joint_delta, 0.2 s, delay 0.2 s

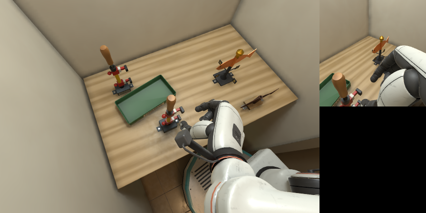R joints -53 -16 123 -79 101 122, 447 170 264, 53 8 -85, 18 -98 2, 29, tips 22 31 176, 21 102 178, 9 62 105, -14 57 93, -31 55 85. Torso joints 412. Base. Camera 376 336 711, 32 -21 -92, -57 -82 -1

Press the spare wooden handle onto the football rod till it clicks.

done
